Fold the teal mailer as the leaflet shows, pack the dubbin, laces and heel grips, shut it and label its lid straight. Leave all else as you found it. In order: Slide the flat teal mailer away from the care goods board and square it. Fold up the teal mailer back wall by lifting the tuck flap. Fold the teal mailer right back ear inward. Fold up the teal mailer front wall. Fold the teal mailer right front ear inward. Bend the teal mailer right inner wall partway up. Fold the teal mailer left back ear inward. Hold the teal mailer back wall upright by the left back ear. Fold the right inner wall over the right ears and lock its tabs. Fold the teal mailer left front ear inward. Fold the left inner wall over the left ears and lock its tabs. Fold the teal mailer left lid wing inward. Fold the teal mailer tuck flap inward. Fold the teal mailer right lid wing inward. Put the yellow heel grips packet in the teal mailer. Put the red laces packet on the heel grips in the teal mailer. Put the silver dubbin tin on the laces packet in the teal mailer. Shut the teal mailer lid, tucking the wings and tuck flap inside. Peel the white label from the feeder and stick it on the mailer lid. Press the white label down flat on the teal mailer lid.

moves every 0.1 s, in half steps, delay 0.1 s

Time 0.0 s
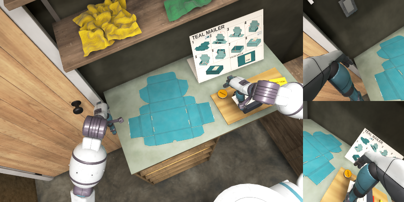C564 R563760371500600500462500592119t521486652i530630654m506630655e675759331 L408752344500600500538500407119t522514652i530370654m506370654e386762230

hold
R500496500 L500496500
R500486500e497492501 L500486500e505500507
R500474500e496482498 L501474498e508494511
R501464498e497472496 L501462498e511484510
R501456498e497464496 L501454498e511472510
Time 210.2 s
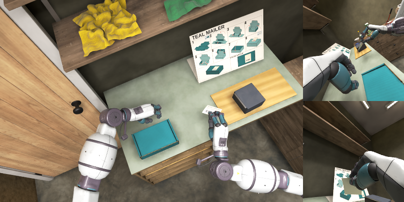C564 R528757342478534591530413540000t521548653i530564654m506564654e642792264 L463764347525596511415527455024t522464653i530420655m506419654e399726224

R405500458501458507500e494492515
R406502460501458507500e493492519
R401504465499460506500e482494522
R398504467500460504500e472496524
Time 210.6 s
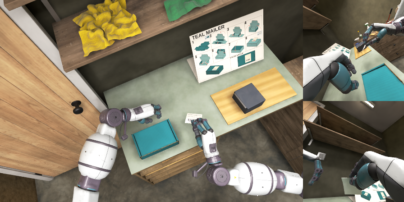C564 R504757333450532580521414547000t521548653i530564654m506564654e639791268 L463764347525596511415527455024t522464653i530420655m506419654e399726224

R394506470502462505500e464496526
R394512475502464505500e460494529
R394512479499462506500e459490531
R397518481499460506500e464488531
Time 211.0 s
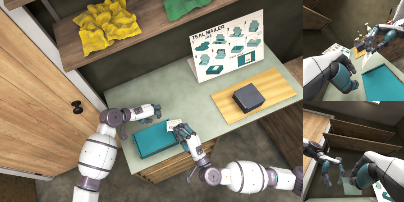C564 R482759327431530566512415551000t521548653i530564654m506564654e631791273 L463764347525596511415527455024t522464653i530420655m506419654e399726224

R410526483500462504500e473488527
R428536483500466504500e481490519
R454550485501478503500e489500503
R478560486e495510488
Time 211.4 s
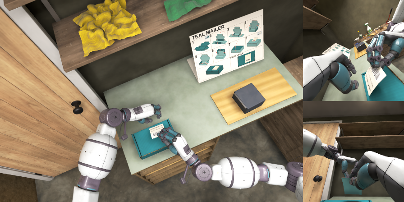C564 R468767323419528552504414551000t521548653i530564654m506564654e626790276 L463765347525596511415527455024t522464653i530420655m506419654e399726224

R494554486
R502538488
R506530485
R506528483
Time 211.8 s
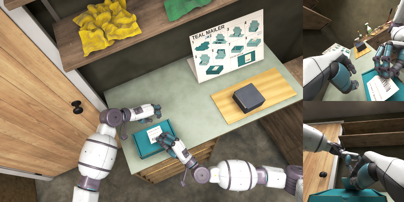C564 R469775320419527551504414551000t521548653i530564654m506564654e626792272 L463764347525596511415528455024t522464653i530420655m506419654e399726224

R504518488
hold
hold
hold
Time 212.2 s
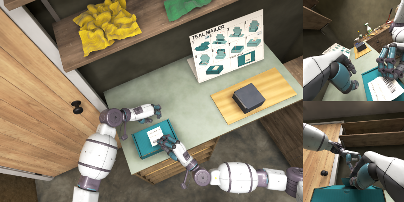C564 R469776319419527551504414551000t522549653i530564654m506564654e627793271 L463764347525596511415528455024t522464653i530420655m506419654e399726224

R502472519e502488519
R503450533e502480530 L501502498
R505468525 L506506488
R504512500 L511516474
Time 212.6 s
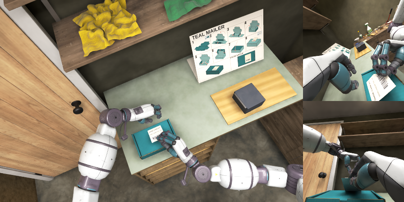C564 R469770323419527551504414551000t521549653i530564654m506564654e627790275 L463765347525596511415528455024t522464653i530420655m506419654e399726223

R506536485 L511520465
R506532483 L511516465
R504520488 L508512480
L504508493
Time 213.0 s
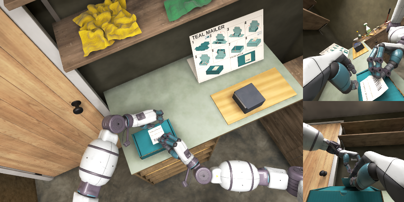C564 R471776320419527551504414551000t521549653i530564654m506564654e628792271 L465768340525596511415527455024t522464653i530420655m506419654e397727218

Rt499508497
hold
R500502500 L501502498
L502516492
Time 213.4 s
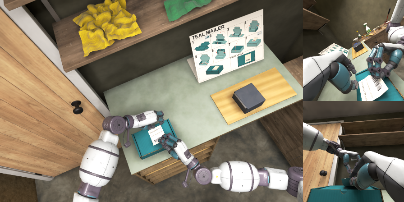C564 R470776320419527551504414551000t521549653i530564654m506564654e628792271 L466769340525596511415528455024t522464653i530420655m506419654e397728218

L505532487
L504540488
L503538495e501508494
L499532497
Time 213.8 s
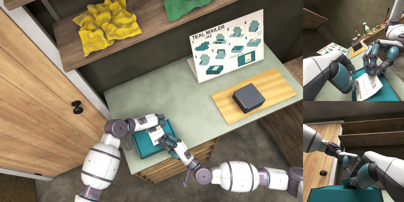C564 R470776320419527551504414551000t521549653i530564654m506564654e628792271 L466776338525596511415528455024t522464653i530420655m506419654e397730216

L498530499
L498528499
L498528499
L500530500
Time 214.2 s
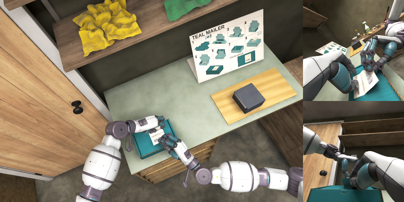C564 R471776320419527552504414551000t521549653i530564654m506564654e628792271 L465779338525596511415527455020t522460651i530420655m506419654e398731216

L502526501498500499500t499505502
Lt498507503
L505524503t498509503
Rt500506498i499496498 Lt498510503
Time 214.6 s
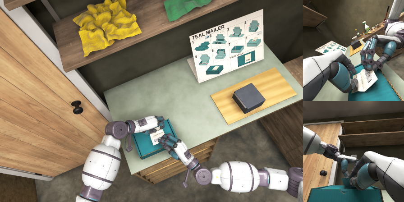C564 R471776320419527552504414551000t521549653i530564654m506564654e628792271 L465779338525596510415527454019t523458652i530420655m506419654e398731216

R500496504t500502500i500499500m500499500 Lt497512503
R501492507t500499500i500501500m500501500 Lt497513503
R502488510 Lt497513503
R501490512t500499500i500501500m500502500 Lt497514503
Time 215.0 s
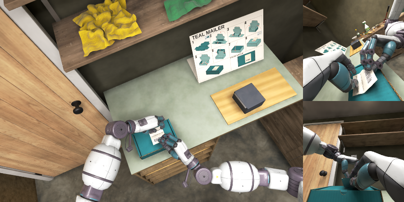C564 R471775321419527551504414551000t521546653i530565654m506565654e628792271 L465779338524596510415526454020t522460652i530420655m506419654e398731216

R502492510t500500499i500502500m500502500e503492511 Lt497515503
R501494507t500498499i500504500m500503500e503494511 Lt497516503
Rt499494499i500509500m500508500
Rt500490499i500512500m500512500 Lt497517502
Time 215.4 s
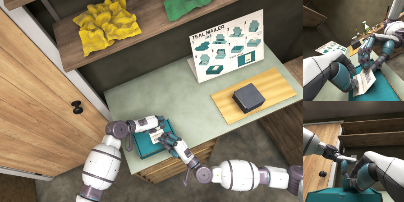C564 R471774322419527551504414552006t521542653i530569654m506569654e628791273 L465778338524596510415526454021t522460653i530420655m506419654e398731216

Rt500489499i500510500m500511500 Lt496517502
Rt500491499 Lt496518502
Rt501495500 Lt496518502
R499502502 Lt496518502
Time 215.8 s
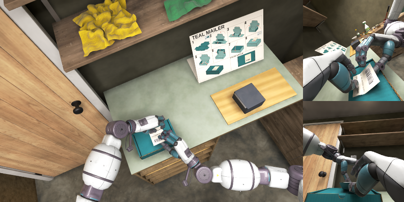C564 R471773322419527552504414551029t520530652i530579654m506579654e629791273 L466778338524596510415526454022t522462652i530420655m506419654e398731216

R502500496t502500501 Lt496519503
R505500491t502502501
R506498483t502504500 Lt496519503
R508498475t503505500 Lt495520502
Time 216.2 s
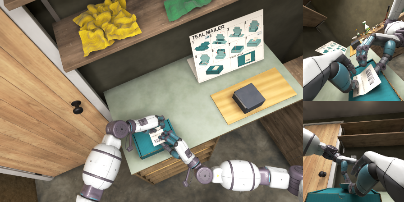C564 R472774321419527552504414551030t519528654i530579654m506580654e629792272 L466778338525596510415527454022t523462653i530420655m506419654e398731216

R512496468t504507499
R516496461 Lt492521502
R519492449497498501500t507507499e524504483 Lt489520502
R524488445t504504500e527504482 Lt488520502
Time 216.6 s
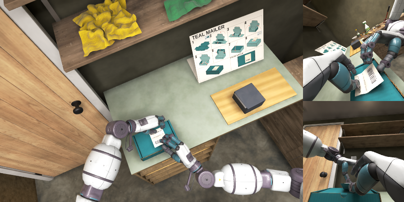C564 R475772311419527551504414551023t523535653i530579654m506580654e632793269 L466778337525596510415526454024t525463653i530420655m506419654e398731216

R514494469t500502500e516502490 Lt488521502
R502500492t498501500 Lt489520502
Lt489520502
Lt488520501
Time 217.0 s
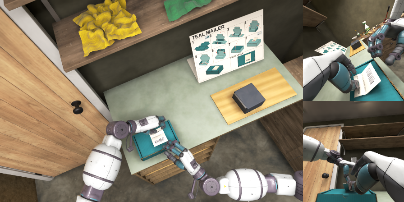C564 R477771308419527551504414552022t522536653i530579654m506580654e634793268 L466778337525596510415526454024t524464653i530420655m506419654e398731216

hold
Lt487520501
R496504507 Lt487520501
R495506509 Lt486520501
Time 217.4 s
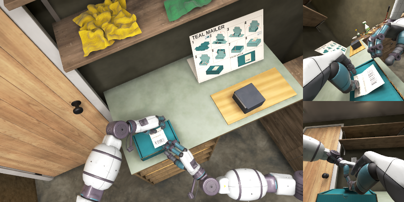C564 R477771308418527551504414552022t521536653i530579654m506580654e634793268 L466778337525596510415526454024t524464653i530420655m506419654e398731216

R494506508 Lt486519501
R495506506
Lt485519501
hold
R503500508499500497500t500498500i500503500m500502500 L495528504
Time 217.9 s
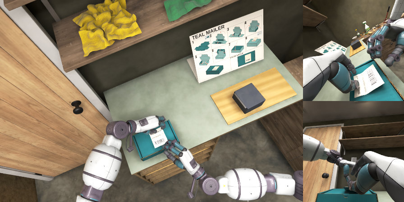C564 R476772309418527551504414552022t521536653i530579654m506580654e634793268 L466778337525596510415526454024t523464653i530420655m506419654e398731216

R531476514501500485500t500494500i500507500m500506500 L500512500503500499500
R562450523500502473500t500491500i500510500m500509500e570448543 L505496491t485519500
R583438531502502465500t500489500i500511500m500511500e587422563 L512490472t488517500
R584442539501500462500t500489500i500511500m500511500e588406570 L518494455503500499500t495510500
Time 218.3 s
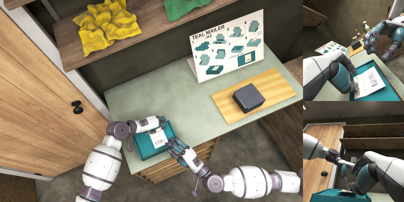C564 R485766312423537552494414551036t521530653i530587654m505587654e645784275 L467777336525596510416526453036t511476654i530420655m506419654e396730213

R581448544501500462500t500490500i500510500m500510500e582398567 L518504457t506494500
R578450549502500465500i500506500e577388564 L509516473t511485500
R576460557502502465500e574386556 L502530488t511485499
R574466565500502464500e570386547 L499534497t508490499
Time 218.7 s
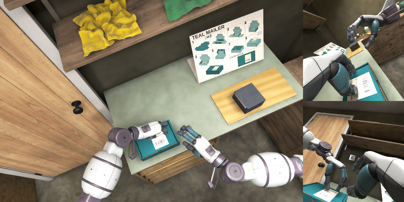C564 R502755321435554553473418550058t521519653i530598654m505598654e661763288 L470778329524596512416527453032t515472654i530420655m506419654e394729208

R573474567500502466500e568390535 L501534498t507493500
R568480564499502470500e562400523 L506528501t508494500
R545490543500500482500 L511510501
R519496521500500491500 L516494499t509496501
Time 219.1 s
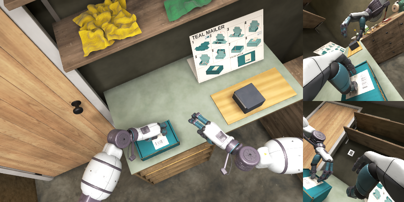C564 R517750333449566555456425550059t521518653i530598654m505598654e673743293 L468778328523597511415526453025t517465653i530420655m506419654e394729208

L522486480
L521484459t502500500e487486469
L516500456t497502500
L509516473t496503500
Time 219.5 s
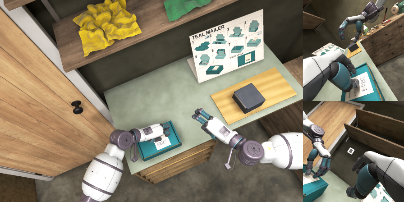C564 R518750335450567554455426550059t521518653i530598654m505598654e673743293 L473776323524596511416527453022t525462653i530420655m506419654e393727204

L503530490
L498532499
L496526500
L500524500t498504501
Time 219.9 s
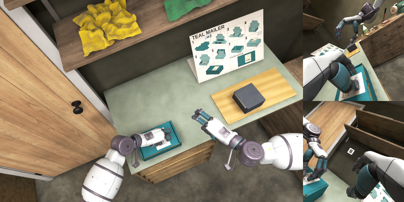C564 R518750334450567555455426550059t521518653i530598654m505598654e673743293 L473779321525596511416527453021t523460652i530420655m506419654e393728202

hold
Lt498508502
Lt497509502
Lt497510502
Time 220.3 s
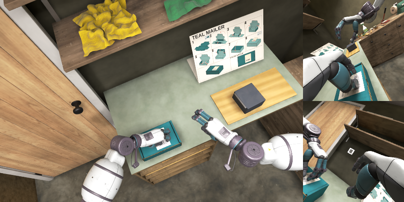C564 R518750334450567555455426550059t521518653i530598654m505598654e673743293 L472779321524596511416527453019t523459652i530420655m506419654e393728202

Lt497511502
Lt497512503
Lt497512503
Lt496513503
R499500502 Lt496513503
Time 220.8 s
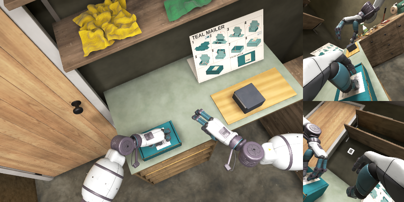C564 R518750334450567555455426550059t521518653i530598654m505598654e673743293 L473779321524596511416527453021t522461652i530420655m506419654e393728202

Lt496514503
Lt496515502
Lt496515502
L501512503t496516502
L503490504t496516502
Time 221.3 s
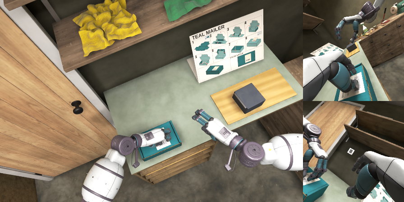C564 R518750334450567555455426550059t521518653i530598654m505598654e673743293 L473779321524596511416526453022t521462653i530420655m506419654e393728203

R498502504 L519480507t496516502
L549482510e505496525
L561498509t502494499
L538512504t503489499
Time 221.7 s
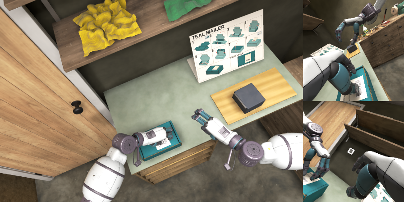C564 R517750334450567555455426550059t521518653i530598654m505598654e673743293 L479776322525596511416527453037t518477655i530420655m506419654e393728206

L511524501t503489499
L495528497
L493526496t501497499
hold
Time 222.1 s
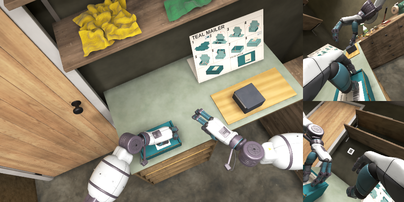C564 R518750334450567555455426549059t521518653i530598654m505598654e673743293 L481779322525596511416527453022t521462653i530420655m506419654e394730206

L502508501
L507484504t501505501
L499476520t501505502
L485480546e509496534
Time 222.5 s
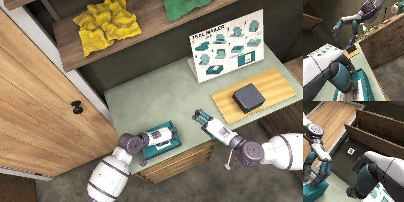C564 R518750335450567554455426550059t521518653i530598654m505598654e673743293 L482777323525596511416527454024t521464653i530420655m506419654e394729208

L479500550t500500501
L489516530t500499500
L496526507
L496530498
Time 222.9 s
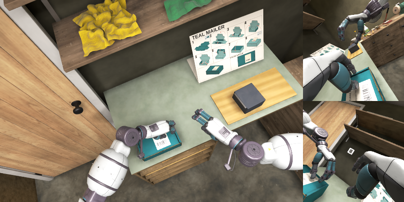C564 R518750335450567554455426550059t521518653i530598654m505598654e673743293 L479778330525596511416527453024t522464654i530420655m506419654e396730212

L496526495
Lt499502500
L504510502t499505501
L507486504t500507501
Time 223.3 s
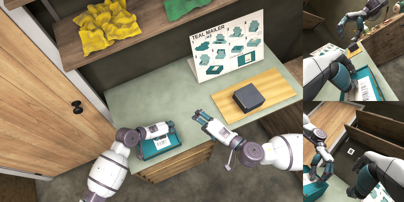C564 R518750334450567555455426550059t521518653i530598654m505598654e673743293 L478779329524596511416527453019t521459652i530420655m506419654e396731212

L501476521t499508502
L485480546t500504501e511496535
L481500551t500500501e515502537
L487516529t500498500
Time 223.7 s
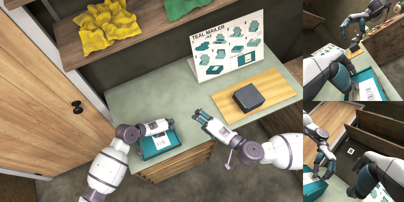C564 R518750334450567555455426550059t521518653i530598654m505598654e673743293 L476776337525596511416527454027t521466654i530420655m506419654e398730217

L496526507
L495528497
L497528496
hold
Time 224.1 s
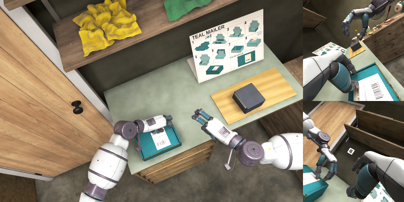C564 R518750334450567555455426549059t521518653i530598654m505598654e673743293 L475778337525596511416527453021t521461653i530420655m506419654e398732217

L502524501t500505501
Lt501506501
Lt500508502
Lt500509502
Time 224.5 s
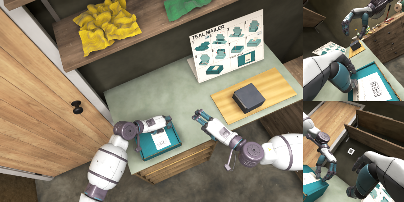C564 R518750334450567555455426550059t521518653i530598654m505598654e673743293 L475779337524596511416526453020t522459652i530420655m506419654e398731218

Lt499510502
L504510500t499511503
L506490501
L488480494t500511503
L452480480t500508502e482482468
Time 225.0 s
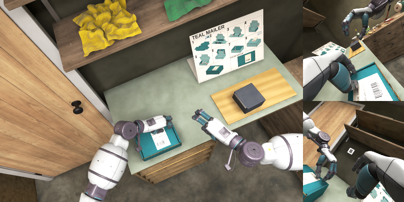C564 R518750335450567554455426550059t521518653i530598654m505598654e673743293 L475777337524596511416527454029t521469654i530420655m506419654e398731217

L433494472t500498499
L447508477t500494499
L472520488
L488522496
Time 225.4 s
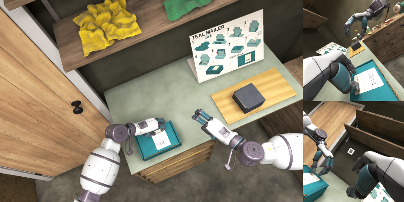C564 R518750334450567555455426550059t521518653i530598654m505598654e673743293 L465777333525596511416528454027t521467654i530420655m506419654e395730210

L496522500t500498499
L498524499
L500526500
L502526501t499502501
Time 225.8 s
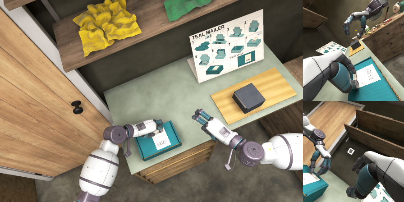C564 R518750334450567555455426549059t521518653i530598654m505598654e673743293 L463779332524596511416527453021t522461652i530420655m506419654e395730210

L504512502t499504501
L507490504t499506502
L515480488t499507502
L524482458e485482468
